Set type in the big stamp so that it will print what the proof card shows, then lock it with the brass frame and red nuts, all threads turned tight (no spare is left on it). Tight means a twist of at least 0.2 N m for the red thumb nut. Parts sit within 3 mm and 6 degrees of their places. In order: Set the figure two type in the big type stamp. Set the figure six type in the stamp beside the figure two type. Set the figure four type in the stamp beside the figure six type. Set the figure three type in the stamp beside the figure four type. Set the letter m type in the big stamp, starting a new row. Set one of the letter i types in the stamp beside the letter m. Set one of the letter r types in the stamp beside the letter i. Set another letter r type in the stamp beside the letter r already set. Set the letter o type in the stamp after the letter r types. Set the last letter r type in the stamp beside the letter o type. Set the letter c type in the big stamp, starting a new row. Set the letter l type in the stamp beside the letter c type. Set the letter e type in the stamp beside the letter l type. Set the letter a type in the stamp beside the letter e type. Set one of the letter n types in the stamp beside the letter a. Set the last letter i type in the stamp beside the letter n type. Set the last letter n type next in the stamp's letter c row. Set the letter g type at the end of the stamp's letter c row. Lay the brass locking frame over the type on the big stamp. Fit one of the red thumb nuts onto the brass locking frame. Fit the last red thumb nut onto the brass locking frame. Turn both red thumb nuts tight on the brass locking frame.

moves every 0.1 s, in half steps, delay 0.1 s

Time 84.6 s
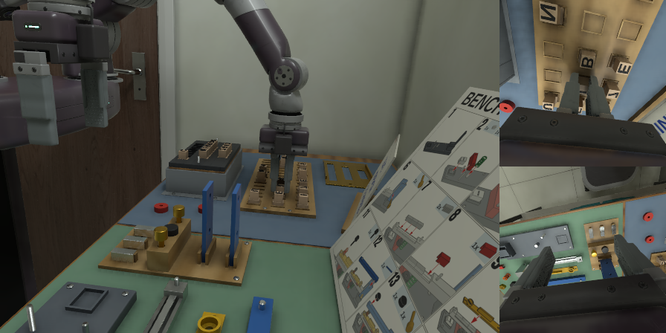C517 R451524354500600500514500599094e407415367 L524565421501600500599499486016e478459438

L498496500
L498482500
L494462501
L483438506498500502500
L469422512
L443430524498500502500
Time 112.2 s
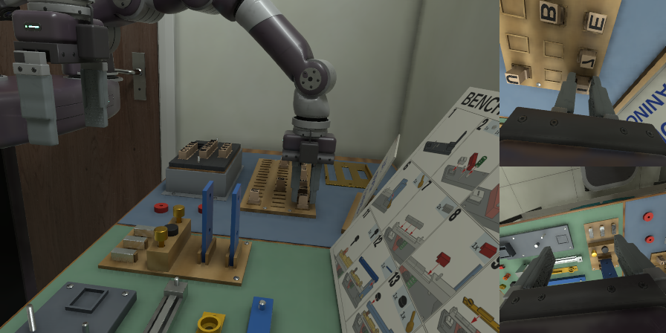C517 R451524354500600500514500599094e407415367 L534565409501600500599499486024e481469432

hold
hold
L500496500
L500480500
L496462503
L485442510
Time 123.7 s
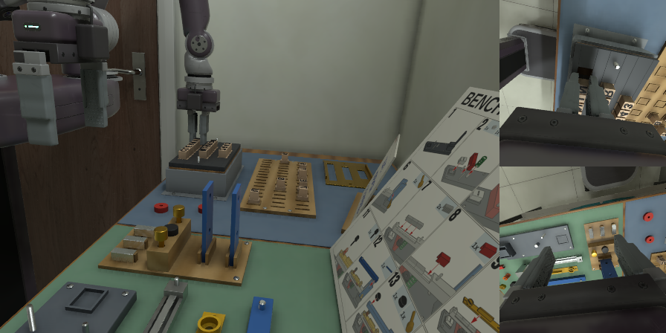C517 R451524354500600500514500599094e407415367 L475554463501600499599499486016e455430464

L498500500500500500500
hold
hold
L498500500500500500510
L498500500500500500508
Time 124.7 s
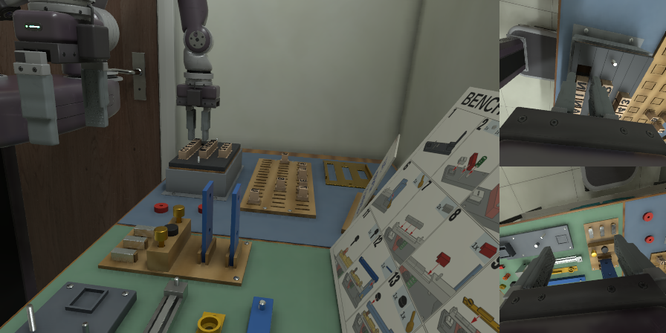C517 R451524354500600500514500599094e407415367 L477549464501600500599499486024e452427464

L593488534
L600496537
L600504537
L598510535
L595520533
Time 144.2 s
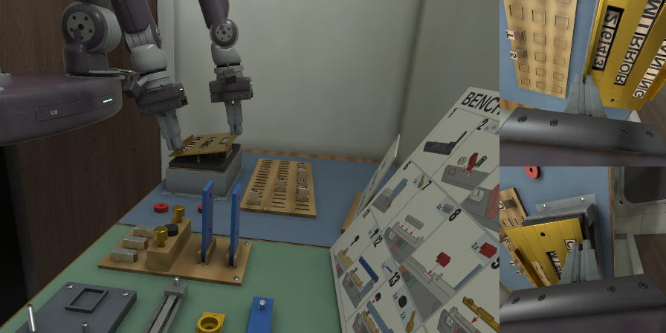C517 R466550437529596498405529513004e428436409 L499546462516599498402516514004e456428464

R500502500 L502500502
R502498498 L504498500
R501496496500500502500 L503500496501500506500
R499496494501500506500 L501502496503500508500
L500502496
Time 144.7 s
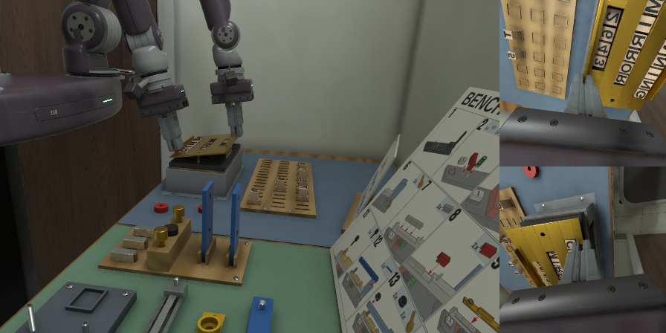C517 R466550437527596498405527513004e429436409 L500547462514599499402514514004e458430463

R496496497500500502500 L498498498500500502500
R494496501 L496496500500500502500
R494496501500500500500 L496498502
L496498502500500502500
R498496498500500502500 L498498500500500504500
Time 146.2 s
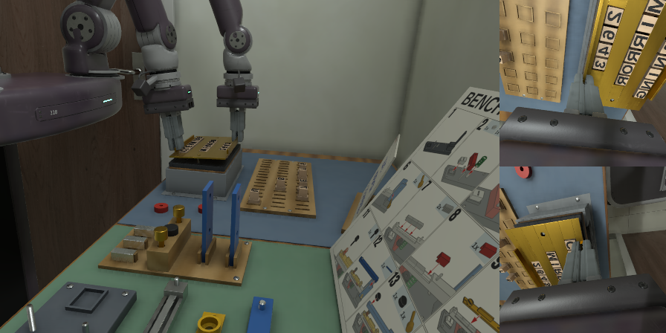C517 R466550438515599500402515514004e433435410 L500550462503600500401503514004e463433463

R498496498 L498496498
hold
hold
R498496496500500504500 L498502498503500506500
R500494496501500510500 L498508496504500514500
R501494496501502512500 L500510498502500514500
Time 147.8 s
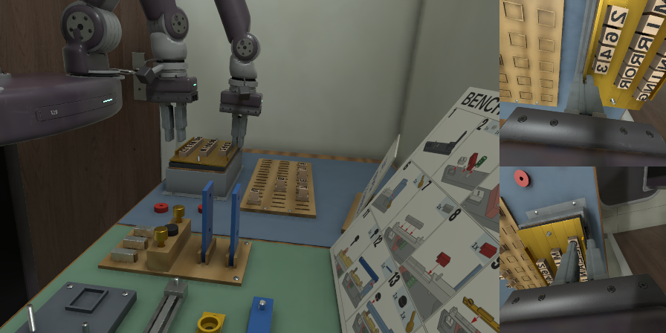C517 R465543433505600501403505524020e433428402 L500553462498600502401498514004e466436462

R470482403500564504505 L498496496500500498500
R469486395499568504500 L498496498500500498500
R469488393498568502504
R467486395500568502500
R467486397500568502505
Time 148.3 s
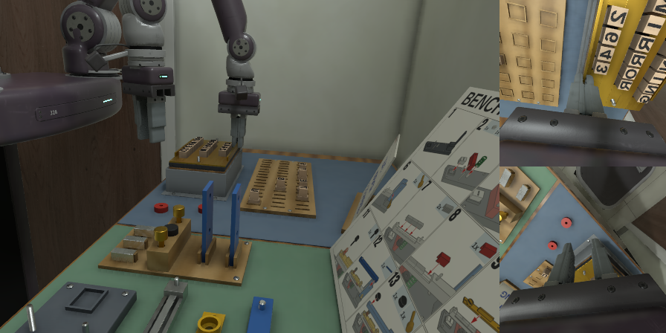C517 R458539406503600499434502575029e426421386 L500553462500600501401500514004e466436463

R467488395498570502500
R467488397498568502504
R469486397500568502500 L498496498
R470488401500564502500
R474492423498550502500
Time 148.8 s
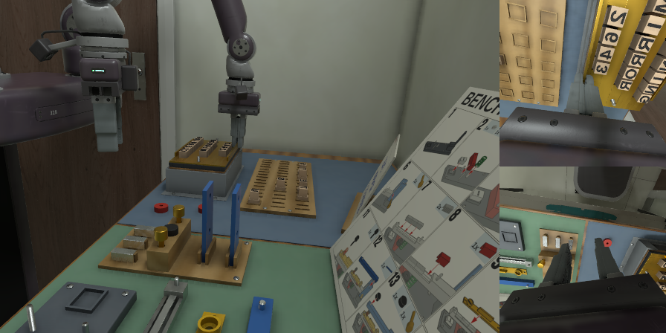C517 R450535378501600501492499600038e416416372 L500553462500600501401500514004e466436462

R484494450498534500500
R491496475498518500500
hold
hold
hold
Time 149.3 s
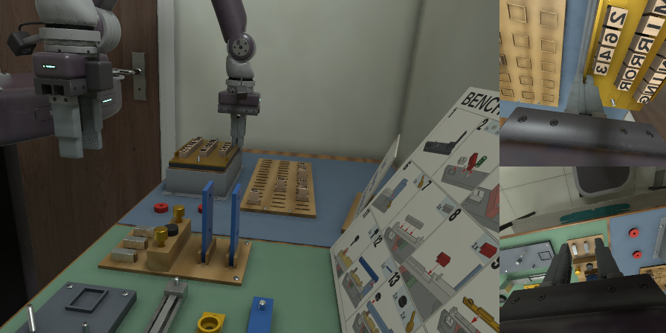C517 R447534369500600501514499599038e414416370 L500553462500600501401500514004e466436462

L498496500498500500510
hold
hold
hold
L498490498
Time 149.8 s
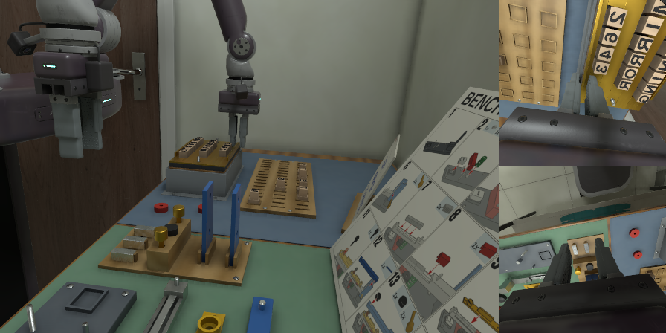C517 R447534368500600500514500599038e414416370 L500553462500600501401500514014e466435463

L498470498
L493464475500508498505
L484474435498524498500
R498498498 L479484408498536500505
L477492398500540500500
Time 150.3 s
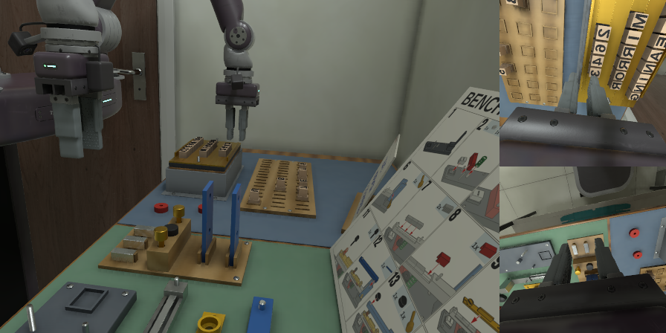C517 R447534369500600500514500599038e414416370 L498547453501600500403501526024e460431456

L475498392500542500506
L475500392498542500500
L475500392498542500505
L475500392498542500500
L475502392498542502505
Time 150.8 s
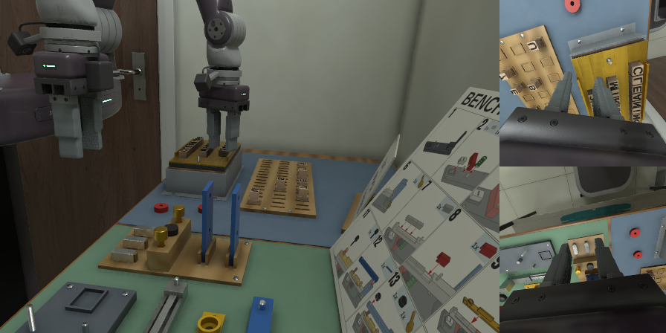C517 R447534368500600500514500599038e414416370 L491547423501600501421501561035e456432439

L477508396498544502500
L482534418498546500500
L488574455498544500500
L495584489498536500500
L498566500498526500500
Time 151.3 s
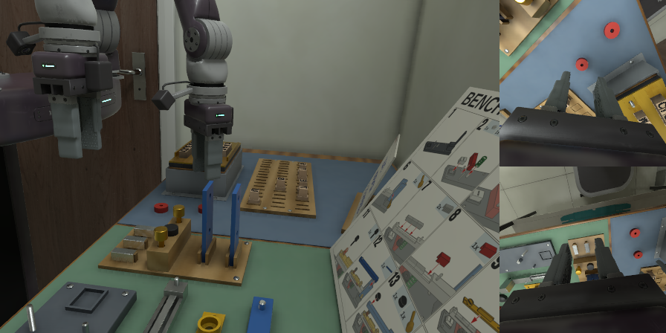C517 R447534368500600500514500599038e414416370 L487558402501600501452499588040e459444426

L498538502498516500500
L498514502
hold
hold
hold
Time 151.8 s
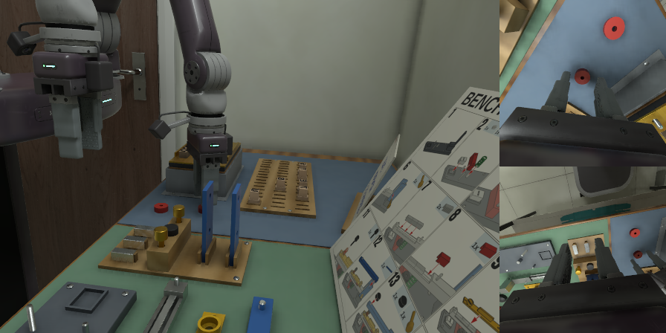C517 R447534368500600500514500599038e414416370 L487565402500600500461500592040e460447424

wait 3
L500498502
hold
L498500502
hold
L498500500
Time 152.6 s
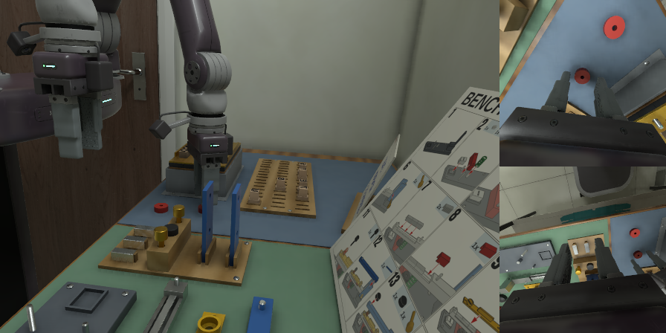C517 R447534368500600500514500599038e414416370 L487565403500600500461500592040e461447424

L498510500500500498500
L498522500
L498522500
L500518500
L500510500
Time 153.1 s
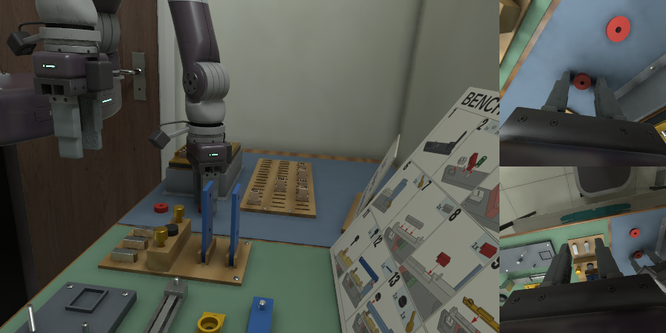C517 R447534368500600500514500599038e414416370 L487570402501600500461500592040e462451423

L498504502500500500492
hold
L498498502500500500492
hold
L498498500500500500492
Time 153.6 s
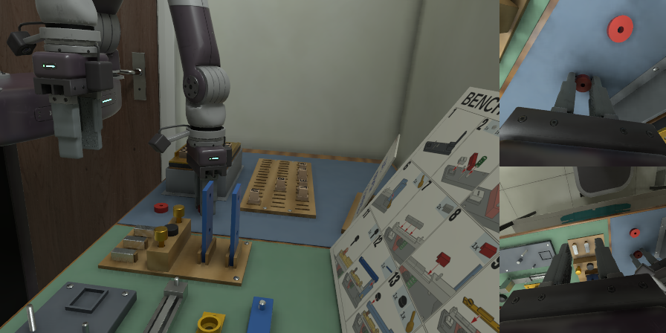C517 R447534368500600500514500599038e414416370 L487571402501600500461500592024e462452423

hold
L498496500498500500492
L498480502
R500500502500498500500 L499460504500496498500
R503500508500484500500 L500436514500470500500
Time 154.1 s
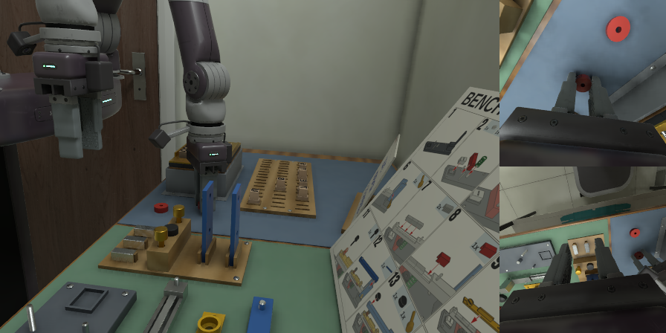C517 R447535368500600500513500599038e414416370 L487566402502600499460501591023e461448424

R506502515500466500500 L498418531500444500500
R511508527500438500500 L498416549500424500500
R517512538500412500500 L498426565500412502500
R521512542500400500500 L498454579500404502500
R523514543500396500500 L497480593502398502500
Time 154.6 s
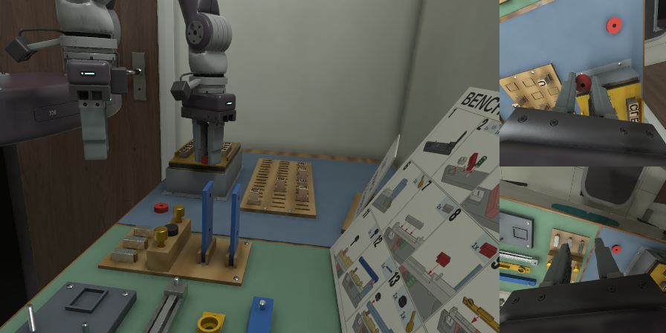C517 R451537376499600500450500587038e421418373 L487547417502600499409502541023e454432438

R522514544502396500500 L498494601502398502500
R521514542502394500500 L497498605502400502500
R523514543500394500500 L497498609502398500500
R523514543500394500500 L497498609502398500500
R521514542502394500500 L497498609502400502500
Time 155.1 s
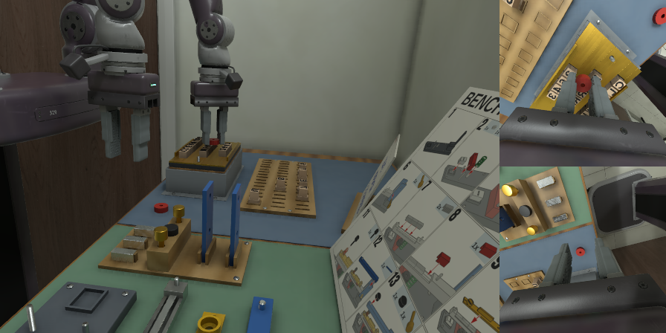C517 R458542388499600499400499503038e430422380 L487547446501600499414500449023e454428454

R521514542502396500500 L497498607502402500500
R523514541500396500500 L496500601502404500500
R521516540500396500500 L497502589502412500500
R519524536502406500500 L497508559504444501500
R516536528502424500500 L495514529504476501500
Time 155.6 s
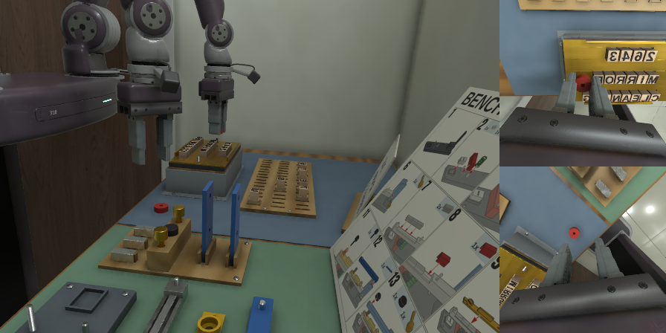C517 R464547399500600498441498419038e437427388 L487547470501600499476499403023e455428468

R508562515502454498500 L497510510502492500500
R500582504502484498500
R498570498
R498544498
R496520499
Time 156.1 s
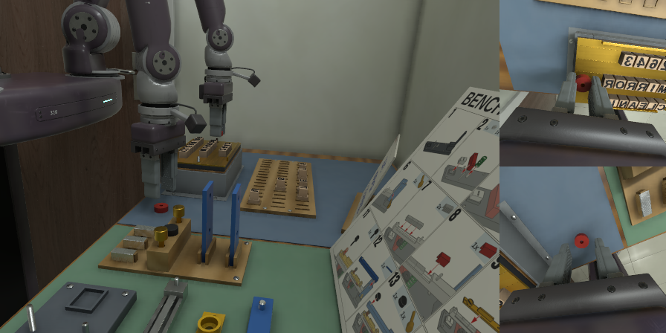C517 R466564401500600498459499409038e448440394 L487549472501600500479500402023e456429469

R498504498500500500500
hold
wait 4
L498498498
hold
hold
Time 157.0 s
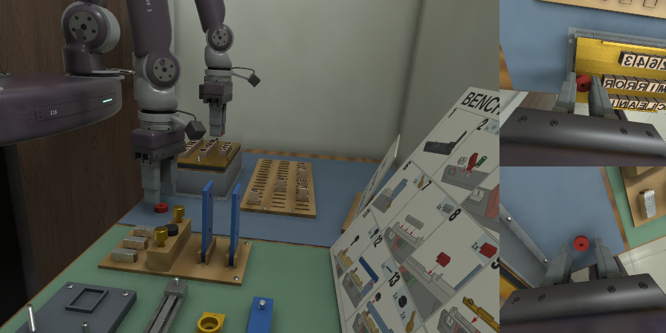C517 R466565401500600498459498409038e449440394 L487549471501600500479500402023e456429468

R498510500
R498522502
R500524502
R500518500
R498510500 L498498498
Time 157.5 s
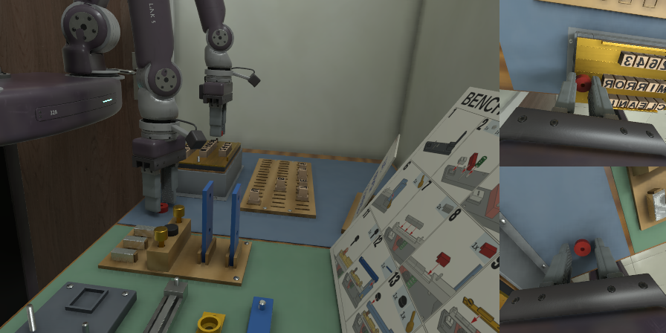C517 R466570402500600498459498409038e451445395 L487549471501600500479500402023e456429468

R498504500
hold
hold
R498498498500500498492
hold
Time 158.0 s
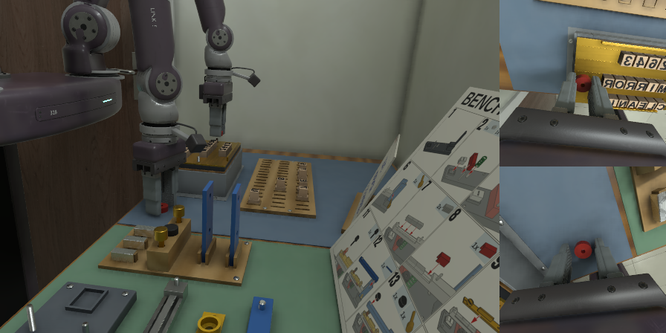C517 R466570402501600498459498409031e451445396 L487549471501600500479500402023e456429468

R498498498502500500492
hold
R498500498500500500492
hold
R498496500
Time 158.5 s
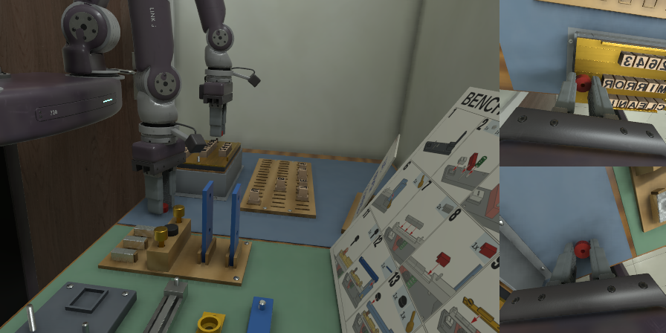C517 R466570402501600499459499409025e452445396 L487549471501600500479500402023e456429468

R498480500
R500458504500498500500
R510434519500494500500
R519416538500488500500
R527416555498484502500
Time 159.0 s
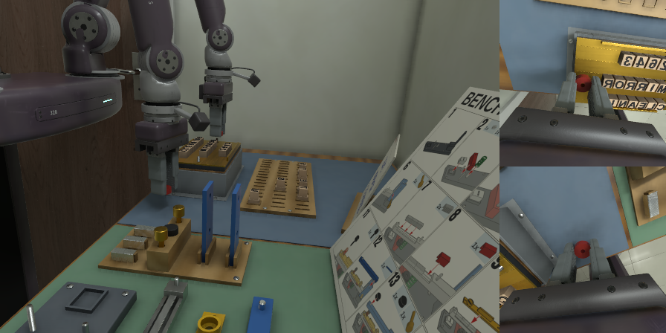C517 R468556406501600499464499407025e444435395 L487549471501600500479500402023e456429468

R535432568498482502500
R542456581500482500500
R543484583502484500500
R532504563502488500500
R518514534502494500500
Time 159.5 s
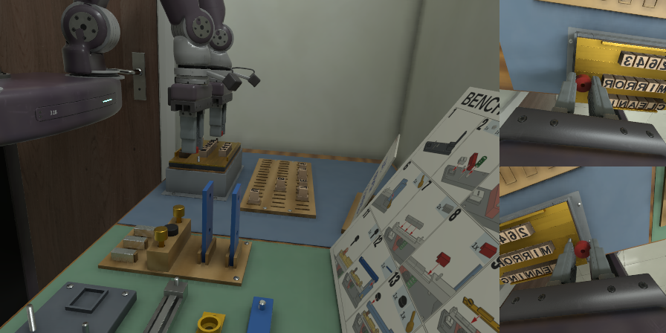C517 R478547426500600498478498402025e444435402 L487549472501600500479500402023e456429468

R506510515
hold
R498500498
hold
hold
hold
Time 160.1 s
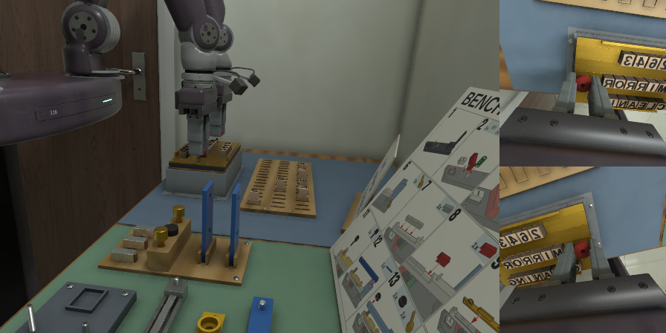C517 R479549428500600499479499402025e445437404 L487549471501600500479500402023e456429468

R498500498500488500500 L500502498500488500500
R498502498500478500500 L500508498500480500500
R498504498500484500500 L498508498500486500500
R496504499 L496504499
R494502499 L494502499
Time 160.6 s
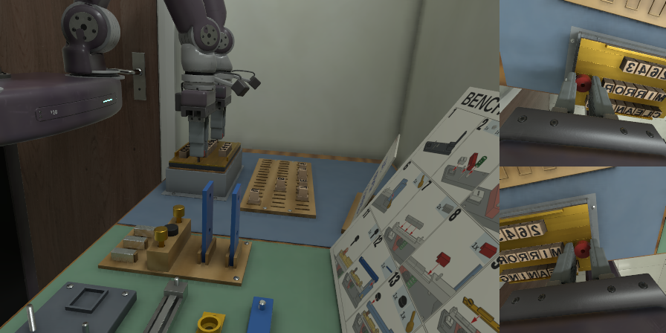C517 R479550428500600498490499401025e445437404 L487551471501600500489500401023e457430469

R494502499 L494502497
R496504499 L496502499
R498506498 L500504498
R498510498 L500506498
R498512496500508502500 L500506500500508500500
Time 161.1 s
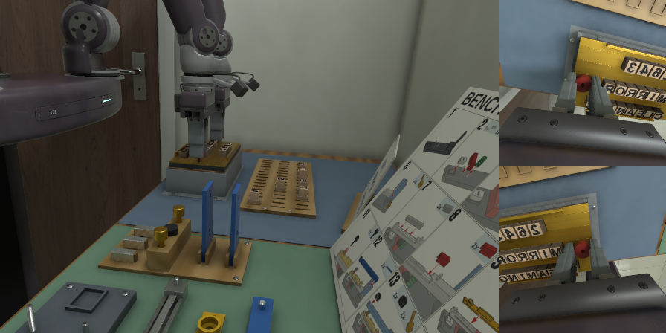C517 R479551428501600498490499401025e446438404 L486552471501600500489500401023e458431469

R498508498500550500500 L500504500500548500500
R498500498500594498500 L500500500500592498500
R498500498500612498500 L500500500500614498500
R500500498500616498500 L500500500500618498500
R500500498500618498500 L500500498500618498500
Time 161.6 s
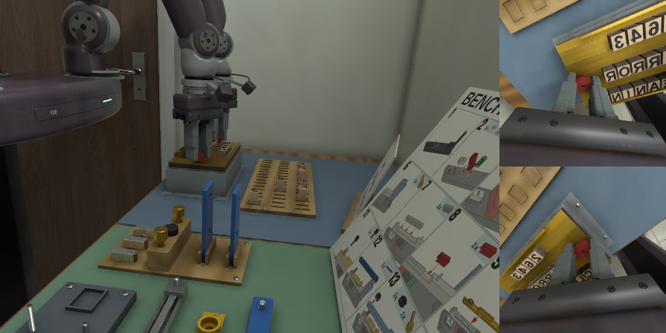C517 R479552428500600498420499440025e446439404 L486553471501600500420500440023e459432469

R500500498500616498500 L498500498500616498500
R500500498501616496500 L498500498500618500500
R500500498501618496500 L498500498500620500500
R500500498500618496500 L498500498500618498500
R500500498500616498500 L498500498500618498500
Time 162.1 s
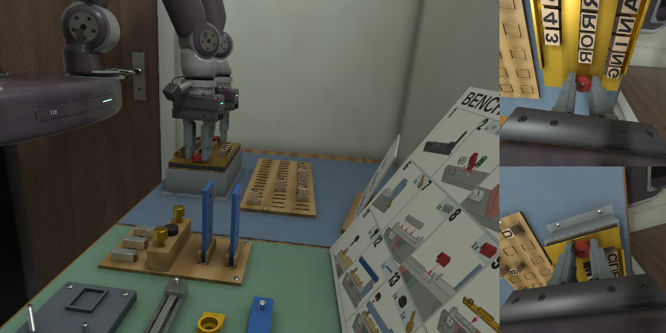C517 R479552428500600499411500545025e446439404 L486553471501600500411501545023e458432469

R500500498500618496500 L498500498500618500500
R500500498500618496500 L498500498500618500500
R500500498500616496500 L498500498500618498500
R500500498500616498500 L498500498500618498500
R500500498500618498500 L498500500500618500500
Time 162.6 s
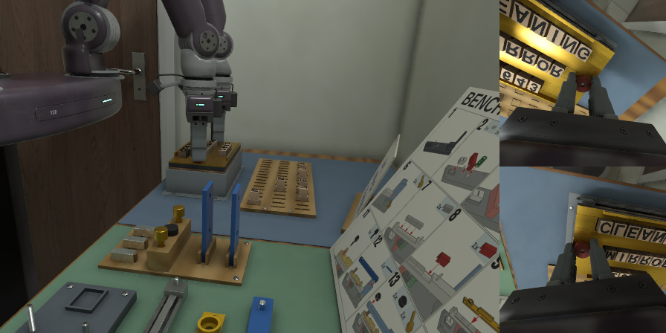C517 R479552428500600499502501600025e446439404 L487553471501600500501500600023e458432469

R500500498500618496500 L498500500500618500500
R500500498500616496500 L498500500500618498500
R500500498500614498500 L498500500500616498500
R500500498500618498500 L498500500500616500500
R500500498500616496500 L498500500500616500500
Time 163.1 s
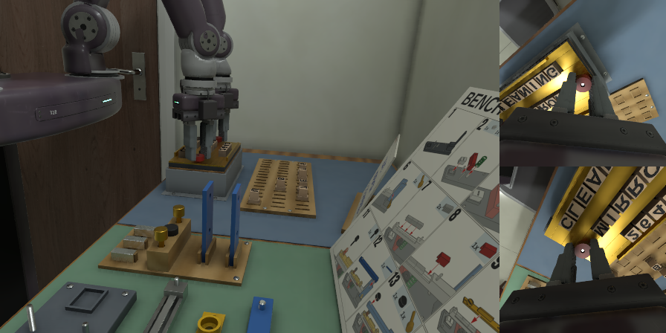C517 R479552428500600499591501542025e446439404 L486553471501600500590499543023e458432469

R500500498500618496500 L498500500500618498500
R500500498500616496500e500502500 L498500500500616498500e508498501
R500500498500616496500 L498500500500616500500
R500500498500610496500 L498500500500610500500
R500500498500566498500 L498500500500568498500
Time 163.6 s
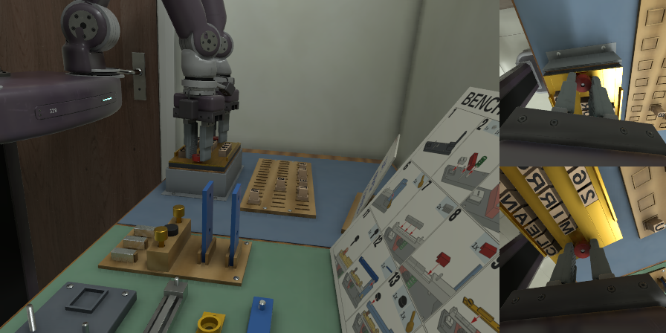C517 R479552428500600499579500438025e446439404 L486553471500600500579500439023e459432469

R500500498500522498500
hold
hold
R498500498498498498510 L498500500500500500510
R498500498498498498507 L498500500500500500509
